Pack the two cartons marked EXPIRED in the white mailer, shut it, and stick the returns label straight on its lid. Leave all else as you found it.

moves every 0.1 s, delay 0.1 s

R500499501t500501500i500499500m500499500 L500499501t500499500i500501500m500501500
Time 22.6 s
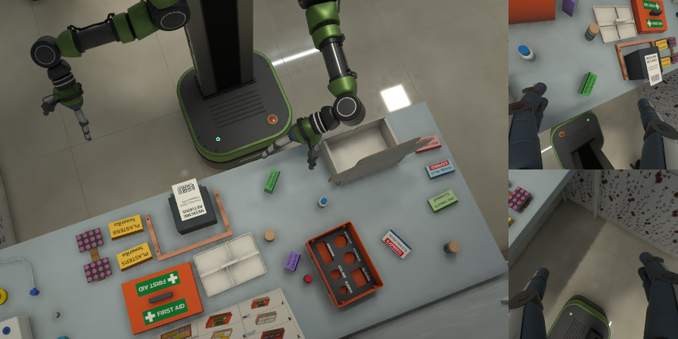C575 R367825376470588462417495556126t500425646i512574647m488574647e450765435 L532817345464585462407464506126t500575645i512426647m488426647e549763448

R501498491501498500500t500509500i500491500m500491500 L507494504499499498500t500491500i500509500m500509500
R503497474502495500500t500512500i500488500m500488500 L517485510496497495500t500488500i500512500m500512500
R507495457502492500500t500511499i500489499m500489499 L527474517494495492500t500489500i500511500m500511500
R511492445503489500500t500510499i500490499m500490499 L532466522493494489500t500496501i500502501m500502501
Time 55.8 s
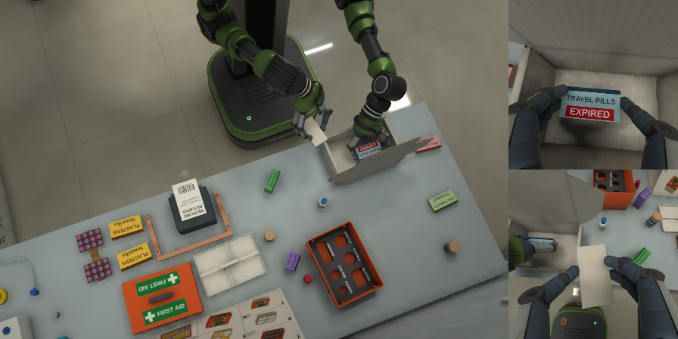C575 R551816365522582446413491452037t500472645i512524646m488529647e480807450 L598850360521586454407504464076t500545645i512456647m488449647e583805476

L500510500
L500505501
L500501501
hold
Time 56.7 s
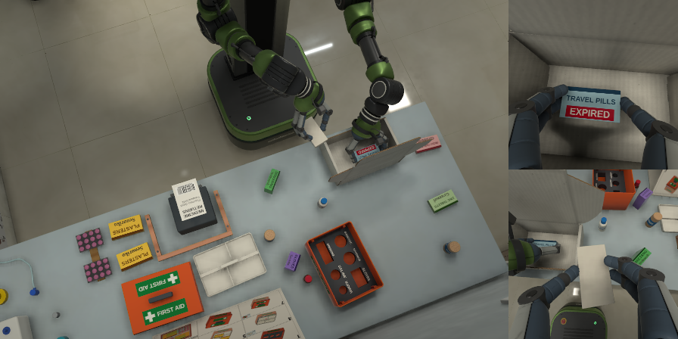C575 R551816365522582446413491452037t500472645i512524646m488529647e480807450 L598855360521586454407504464077t500546645i512456647m488448647e583805476

Lt500504500i500496500m500497500
Lt500507500i500492500m500495500
Li500491499
Li500491499
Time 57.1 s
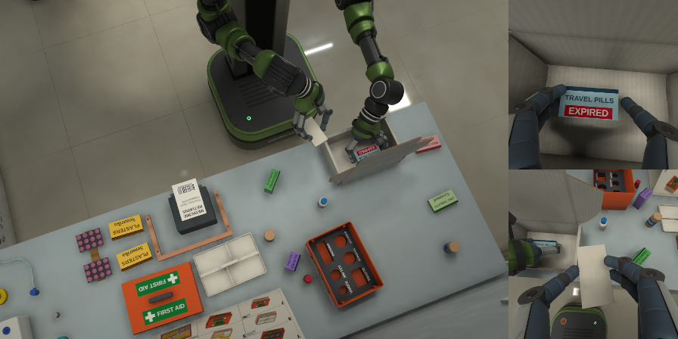C575 R551816365522582446413491452037t500472645i512524646m488529647e480807450 L598855360521586454407504464085t500550645i512453647m488444647e583805476

hold
hold
L499492501i500501500
L499478501i500503500m500502499
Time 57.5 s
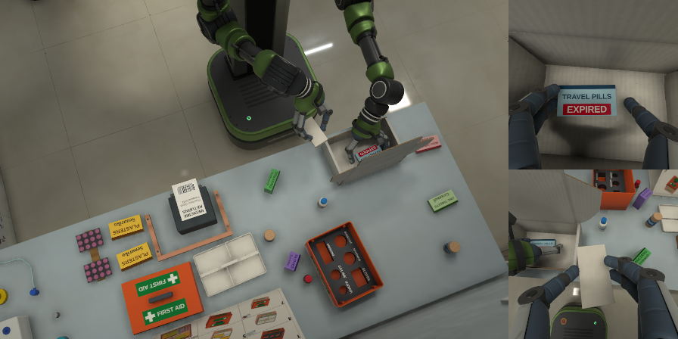C575 R551816365522582446413491452037t500472645i512524646m488529647e480807450 L598855360521586454407504464094t500554645i512444646m488441647e583805476

L498465503m500504499
L498458506m500505500
L497455514
L497454524
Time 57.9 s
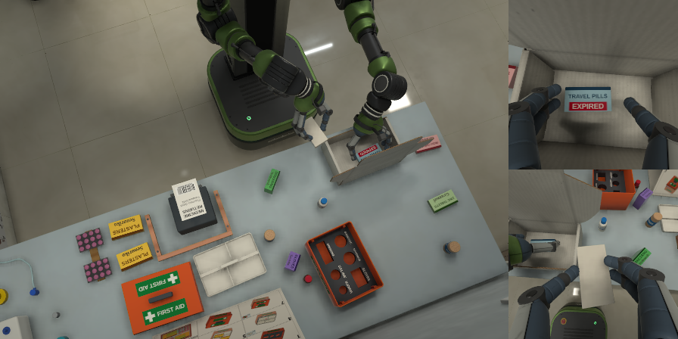C575 R551816365522582446413491452037t500472645i512524646m488529647e480807450 L598846361521586454407504464091t500554645i512447646m488445646e583805476

L497456535500501499500
L499460546499502499500
L501466554497505499500
L503472559494508500500
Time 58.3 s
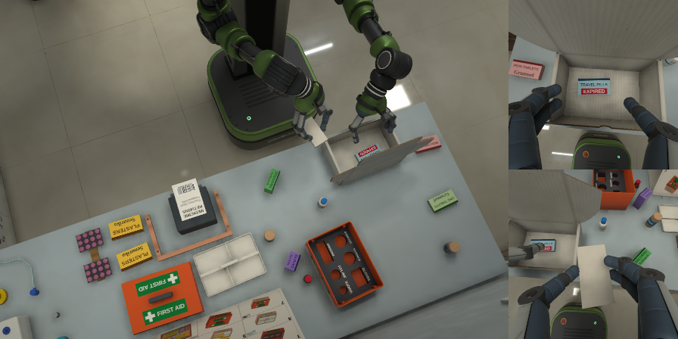C575 R551816365522582447413491452037t500472645i512524646m488529647e480807450 L597830372521586454406504465090t500554645i512447646m488447647e581806484

L502476558493510499500
L500478553492511499500
L497481542493509499500
L497486530495506499500
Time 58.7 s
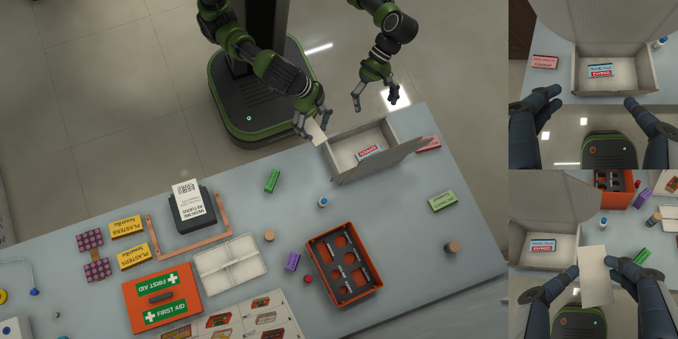C575 R551816365522582446413491452037t500472645i512524646m488529647e480807450 L598820391516582445403503475090t500554645i512447646m488447647e576807501

L497491517497504499500
hold
L499499503
hold
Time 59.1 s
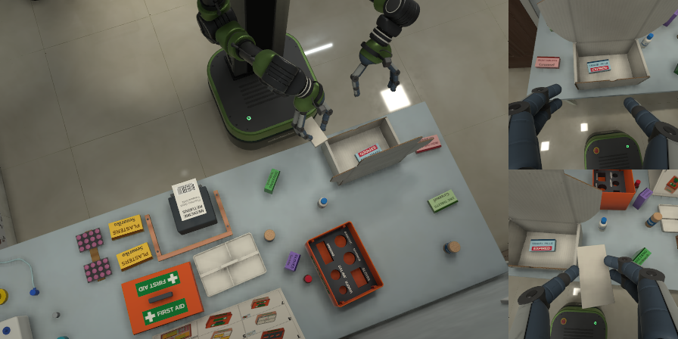C575 R551816365522582446413491452037t500472645i512524646m488529647e480807450 L597816399513579440402502481090t500554645i512447646m488447647e573807507

hold
hold
B499504498
B495516491
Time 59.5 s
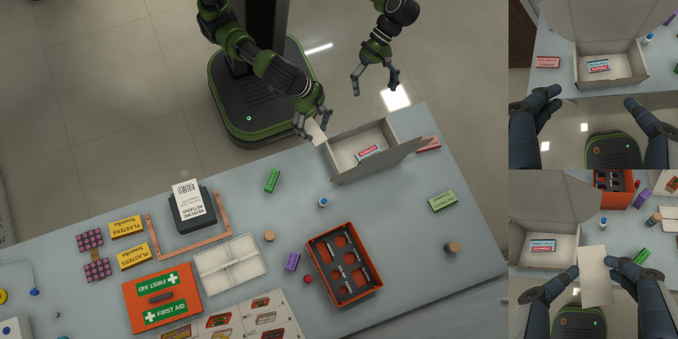C575 R551816365522582446413491452037t500472645i512524646m488529647e480807450 L597817399513579440402502481090t500554645i512447646m488447647e573807508

R501499502 B491531481
B488544474
B487549472
B487546474
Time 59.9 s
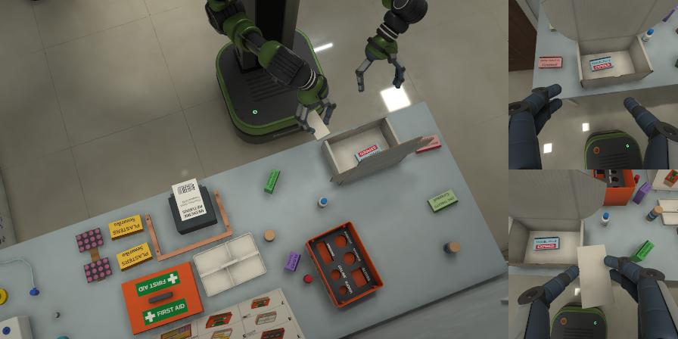C575 R555816372519582445410492457037t500472645i512524646m488529647e487807459 L603816403510579439401503487090t500554645i512447646m488447647e583807512

B490536479
B495520488
hold
hold
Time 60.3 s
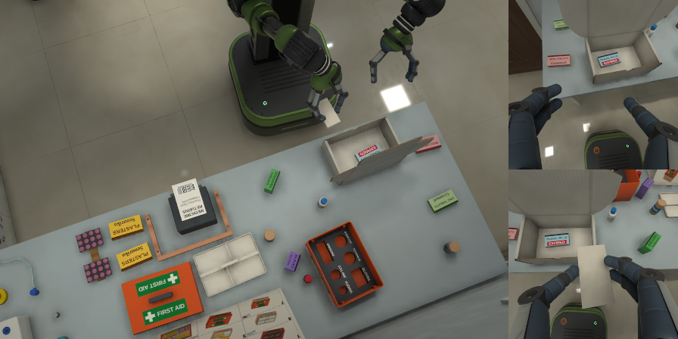C575 R561815380515582444408491462037t500472645i512524646m488529647e498807471 L611817408506578438400502492090t500554645i512447646m488447647e597807518

hold
hold
hold
hold
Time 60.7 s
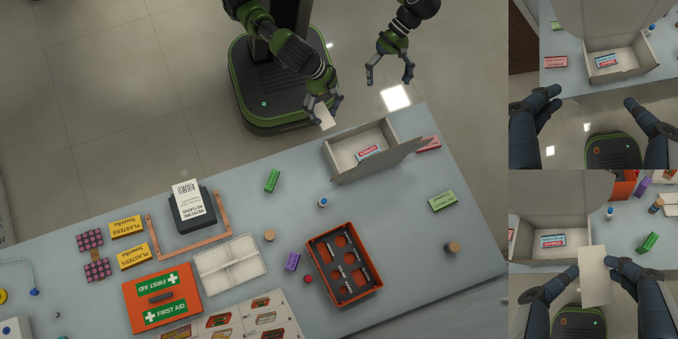C575 R559816378516582445408492462037t500472645i512524646m488529647e498807471 L608817407507579439400503492090t500554645i512447646m488447647e597807517

hold
hold
hold
hold
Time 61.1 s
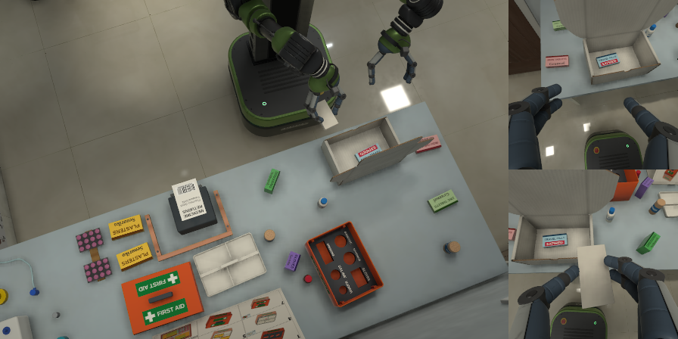C575 R560816379515582444408491462037t500472645i512524646m488529647e498807471 L609817407507579439400502492090t500554645i512447646m488447647e597807517

hold
hold
R513504496 L507495490497504502500t500491500i500509500m500508500
R526510491500501500500 L515491477495507505500t500487500i500513500m500512500
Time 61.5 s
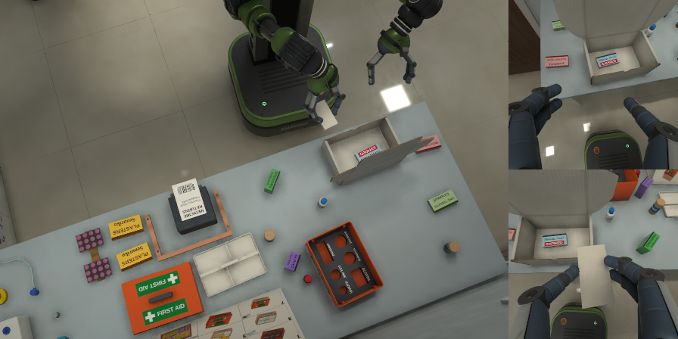C575 R560816378516582444408491462037t500472645i512524646m488529647e498807471 L609817407506579439400502492089t500554645i512447646m488447647e597807517

R540516486 L524487465491511507500t500487500i500513500m500512500
R548519485501502500500 L530484459489513507500t500488500i500512500m500512500
R554519487i500497498m500491497 L534483457487514507500t500490500i500511500m500512500
R555517491t500506499i500496498m500490497 L535483457486513506500t500497500i500502500m500502500
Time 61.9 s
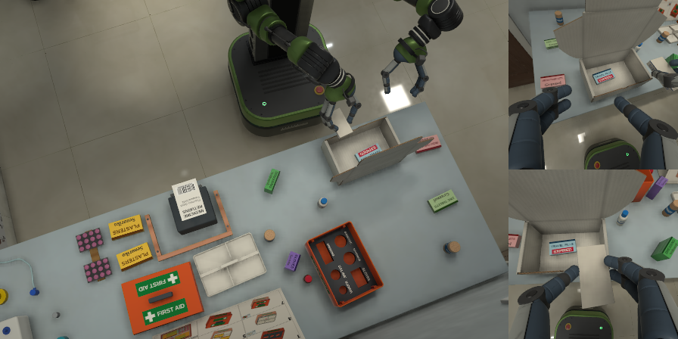C575 R574822373514582445407491463037t500472645i512524646m488529647e503806465 L617812394491572431400494506058t500538645i512463646m488462647e602807504

R550514495499500499500t500508498i500495498m500489497 L537489459484513505500t500498500i500502500m500502500
R542511498i500496499m500490498 L538496460483512503500t500498500i500501500m500502500
R530508500m500491498 L539507462481511502500t500495499i500504499m500505499
R520505501 L538516465480510501500t500499500i500501500m500501500
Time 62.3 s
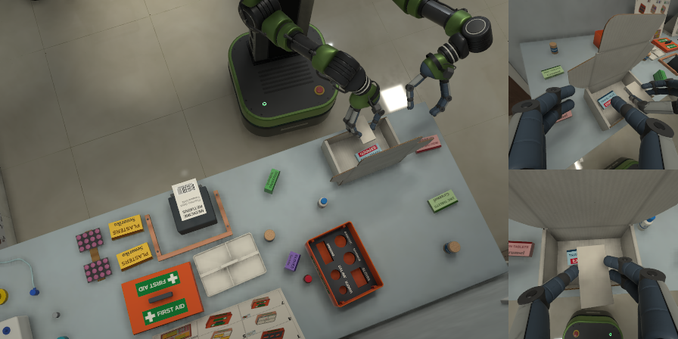C575 R591827371514582444407491464036t500472645i512523645m488528646e511804458 L630809378475556421403491524050t500534645i512466646m488466647e613805488

R510502501t500505499i500498499m500493498 L535522471480508500500t500496500i500503500m500503500
R503500501 L530522478482506499500t500500501i500501501m500501501
L521518486486503499500t500497500i500502500m500503500
Ri500498500 L513512492491501499500t500501500m500501500
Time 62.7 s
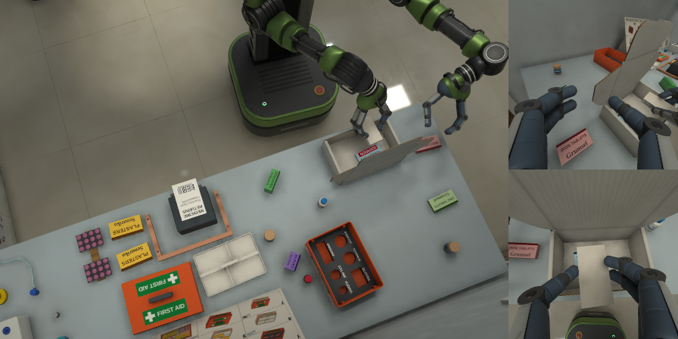C575 R596828371514582444407492464037t500472645i512523645m488528646e514803457 L643816368466536413406497535045t500531645i512469646m488469647e623801479

L506506497495500499500
Lt500502500
hold
L499499501
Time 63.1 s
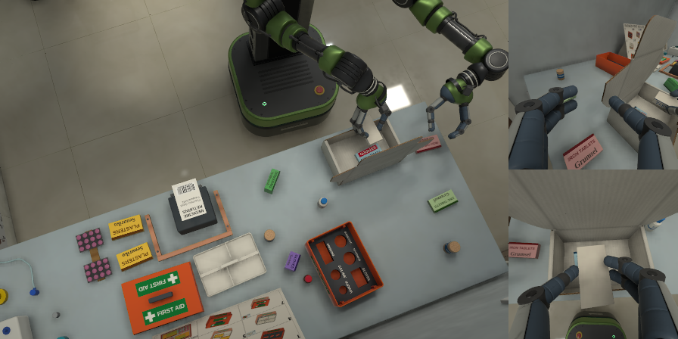C575 R595828371515582444407492464037t500472645i512523646m488528646e514803457 L645818366466531411406500535045t500532645i512469646m488470647e625799476

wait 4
R498499500 L498499500
hold
hold
hold
R505504489
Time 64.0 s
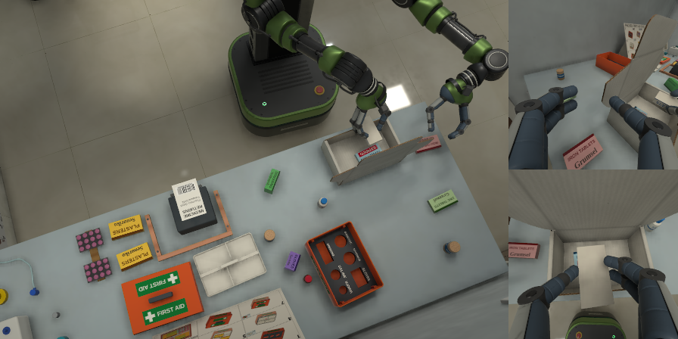C575 R595828371515582444407492464037t500472645i512523646m488528646e514803457 L645818366466531411406500535045t500532645i512469646m488470647e625799476

R510510479499501500500
R512518475
R509523480
R505527487500500500500t500507499i500497499m500491499
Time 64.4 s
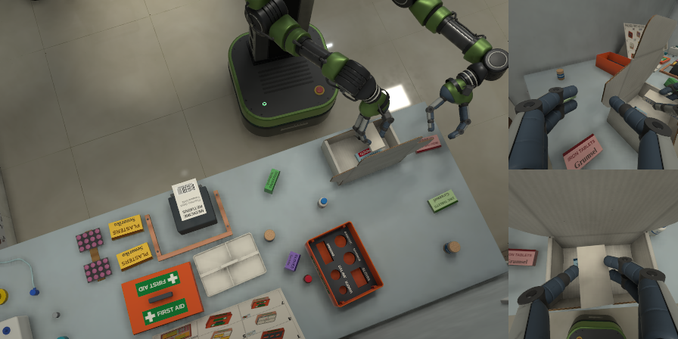C575 R598831365514581444407491464037t500472645i512523646m488528646e517801453 L645818366466531411406500535045t500532645i512469646m488470647e625799476

R502528493t500508499i500496499
R500529497t500506499i500498499m500493499
R499528498
R499526498
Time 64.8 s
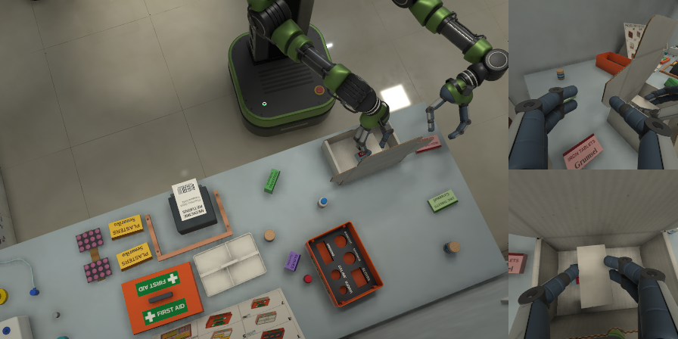C575 R600841361514582444407491464037t500472646i512523646m488528647e518800451 L645818366466531411406500535045t500532645i512469646m488470647e625799476

R500522499
R500516499
R500510500
hold
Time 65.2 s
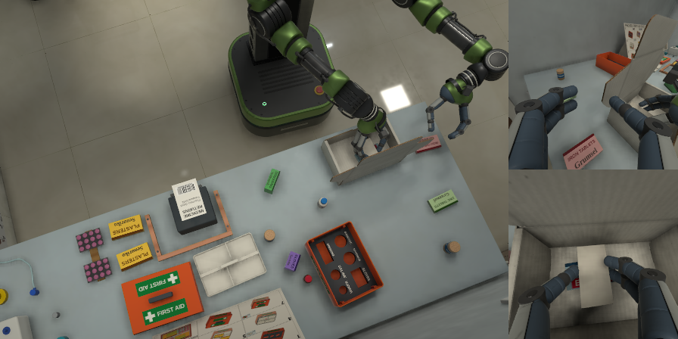C575 R600850360514582444407491464037t500472646i512523645m488528647e518800450 L645818366466531411406500535045t500532645i512469646m488470647e625799476

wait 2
Rt500504499i500498500m500494499
Rt500501500i500499500m500498500
Rt500499500i500501500m500501500
Rt500498500i500503500m500502500
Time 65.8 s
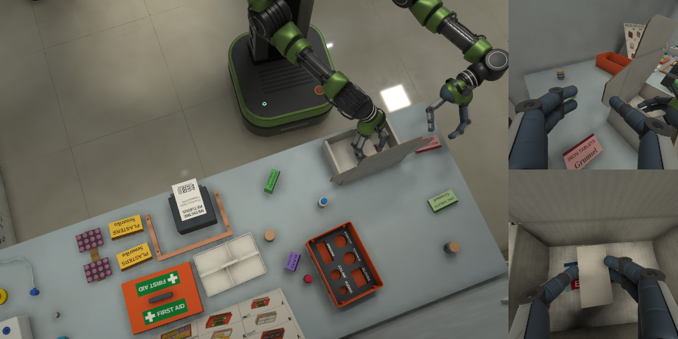C575 R600851360514581444407491464038t500471646i512523645m488529647e519800450 L645818366466531411406500535045t500532645i512469646m488470647e625799476

Rt500497500i500504500m500503500
Rt500496500i500504500m500504500
Ri500504500m500502500
Ri500504501
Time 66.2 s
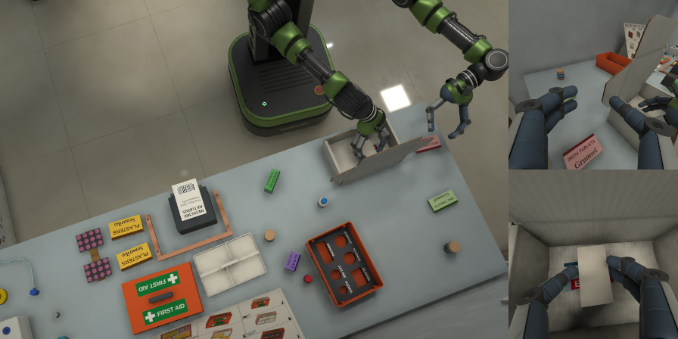C575 R600851360514581444407491464045t500467646i512527646m488533647e519800450 L645818366466531411406500535045t500532645i512469646m488470647e625799476

Ri500504501
hold
R498497501
R498485502i500501500
R498471503
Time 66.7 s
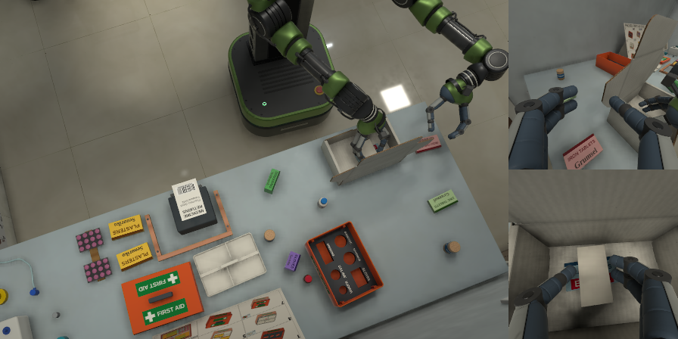C575 R600851360514581444407491464049t500466646i512531646m488533647e519800450 L645818366466531411406500535045t500532645i512469646m488470647e625799476

R497460505
R494457509
R486456518
R478457525500498499500
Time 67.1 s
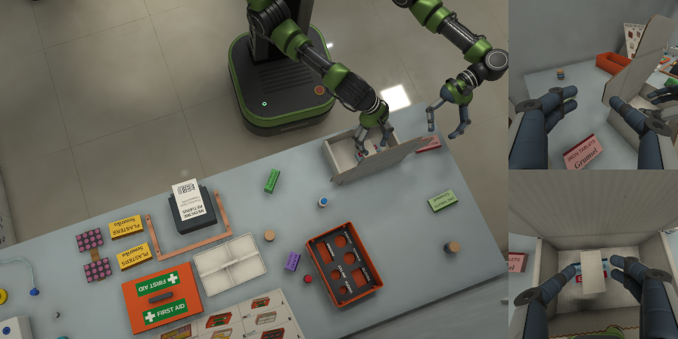C575 R599837362514581444407492464049t500466646i512532646m488533647e518800451 L645818366466531411406500535045t500532645i512469646m488470647e625799476

R466458523500493496500
R457461512501487492500
R449469493502482489500
R446478476502479487500
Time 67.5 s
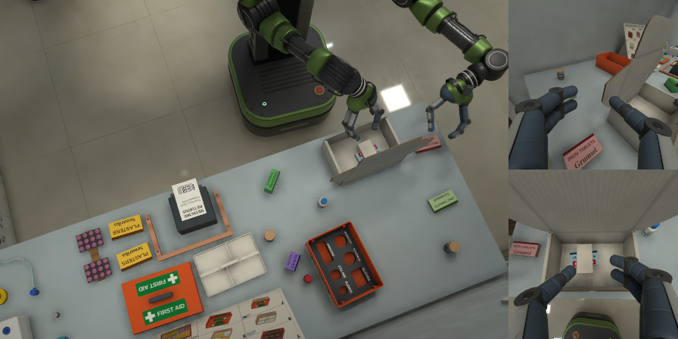C575 R587823369525581446411497455049t500466646i512532646m488533647e510804457 L645818366466531411406500535045t500532645i512469646m488470647e625799476

R445484465500479486500
R445488460497480485500
R448491457493481484500
R453494454489481483500
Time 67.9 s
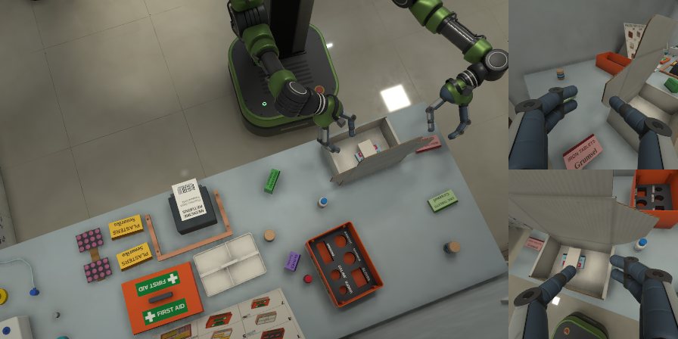C575 R569818357551574455426511434049t500466646i512532646m488533647e504803451 L645818366466531411406500535045t500532645i512469646m488470647e625799476

R461499452485482483500
R469503451482483483500
R476506454480485484500
R481506460479487484500
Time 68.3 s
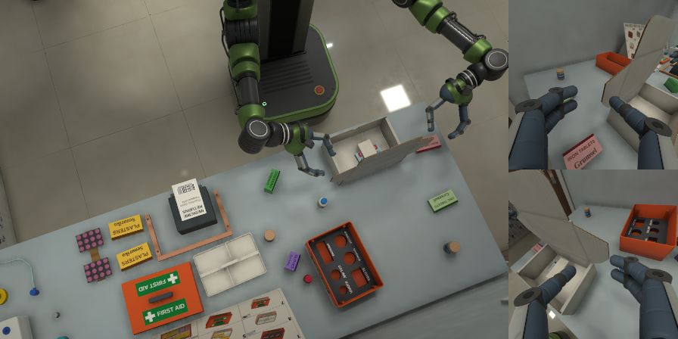C575 R556817340574552458445511417049t500466646i512532646m488533647e498798437 L645818366466531411406500535045t500532645i512469646m488470647e625799476

R486504471483491488500
R490501482488495491500
R495499493493498496500
R498499499497499498500
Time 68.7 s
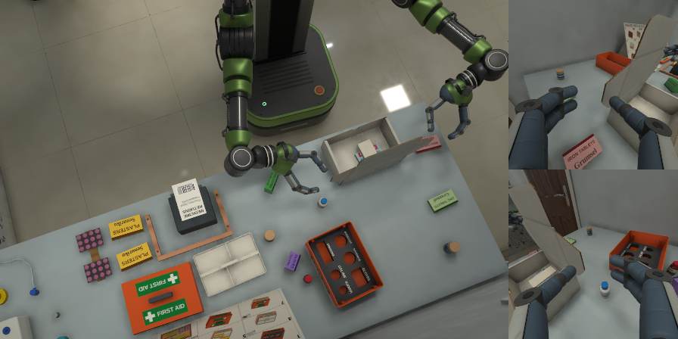C575 R551818330585532458456501410049t500466646i512532646m488533647e495790424 L645818366466531411406500535045t500532645i512469646m488470647e625799476

hold
hold
hold
hold
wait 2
